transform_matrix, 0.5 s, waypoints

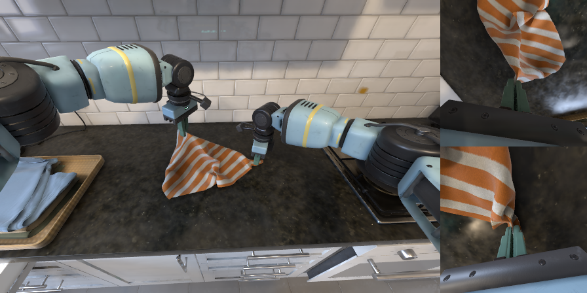R 585 -145 936, 0 1 -100, 95 -31 -1, 3. L 604 129 1065, 4 6 -100, -86 51 0, 2. Base. Head 0 42. Camera 144 0 1410, 74 0 -67, 0 -100 0
right matrix: 0.309 0.951 -0.004 0.585 0.951 -0.309 0.007 -0.145 0.005 -0.005 -1.000 0.936; gripper: 0.003
left matrix: -0.508 -0.860 0.037 0.604 -0.858 0.510 0.061 0.129 -0.072 -0.001 -0.997 1.065; gripper: 0.002
base: 0.000 0.000 0.000
head: 0.001 0.731

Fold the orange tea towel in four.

right matrix: 0.240 0.970 0.040 0.536 0.970 -0.242 0.042 -0.149 0.050 0.029 -0.998 1.008; gripper: 0.000
left matrix: -0.413 -0.910 0.039 0.550 -0.911 0.413 -0.008 0.140 -0.009 -0.039 -0.999 1.104
